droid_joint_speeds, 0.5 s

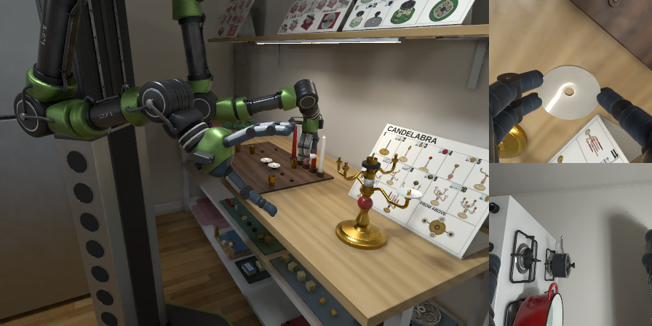R joints 10 -36 141 -1 -63 1, 436 -285 343, 97 -18 -14, 14 -2 99, 126, tips 0 -75 146, 12 74 147, -12 74 147. L joints 9 -2 106 -33 -83 -121, 465 343 162, 0 -2 -100, 33 94 -2, 48, tips 0 33 145, 12 -32 146, -12 -33 146. Torso joints 816. Base. Camera 504 -754 535, -23 90 -36, 97 25 0

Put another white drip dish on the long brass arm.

[0.00, 0.00, 0.00, 0.00, 0.00, 0.00, 0.00, 0.000, 0.000, 0.000, 0.000, 0.000, 0.000, 0.000, 0.000, 0.000, -0.37, 0.34, -0.07, -0.07, -0.35, 0.03, 0.74, 0.000, 0.000, 0.000, 0.000, 0.000, 0.000, 0.000, 0.000, 0.000, 0.000, 0.000, 0.000, 0.000]
